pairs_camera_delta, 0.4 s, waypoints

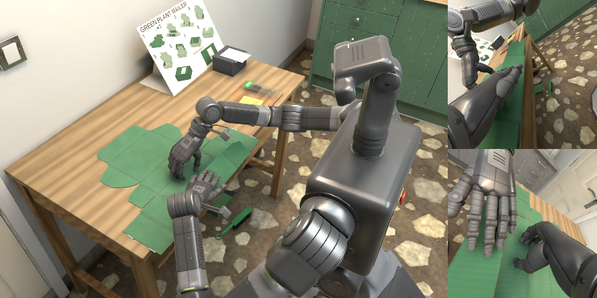R -115 77 1243, 0 72 69, -75 46 -48, 38, tips 15 20 124, 21 73 125, 4 73 125, -13 74 121, -28 76 109. L -54 176 1168, 2 58 81, -26 79 -56, 32, tips 56 -104 74, 26 -144 97, 4 -157 98, -13 -150 88, -40 -123 85. Base. Camera 1767, 0 -73 -69

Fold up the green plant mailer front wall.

R: position x=+2 y=+9 z=+8 rotation rx=+0.6 ry=+0.8 rz=-0.8 grip=+12 thumb thumb_x=+0 thumb_y=-3 thumb_z=+1 index index_x=+2 index_y=+15 index_z=+1 middle middle_x=+0 middle_y=+2 middle_z=+0 ring ring_x=+0 ring_y=+1 ring_z=+0 little little_x=+0 little_y=+2 little_z=+0 | L: position x=-20 y=-2 z=-57 rotation rx=-3.6 ry=-1.0 rz=-1.8 grip=-4 thumb thumb_x=+0 thumb_y=+0 thumb_z=+0 index index_x=+0 index_y=+1 index_z=+0 middle middle_x=-1 middle_y=+9 middle_z=+10 ring ring_x=-14 ring_y=+8 ring_z=+10 little little_x=+0 little_y=+0 little_z=+1 | base forward=+0 left=+0 turn_left=+0.0
